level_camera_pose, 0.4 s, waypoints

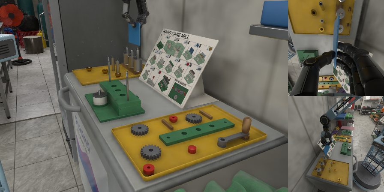R -41 129 1236, 8 100 4, 90 -9 43, 0, tips 0 -12 175, 30 9 178, 0 9 178, -30 9 178. Base. Camera 1286, 0 39 92, 100 0 0
R490532559508600504590491543000t500500500i500500500m500500500r500500500 B500500500

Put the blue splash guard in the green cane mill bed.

R484536524508600503590492542000t500521489i500489495m500490495r500488495
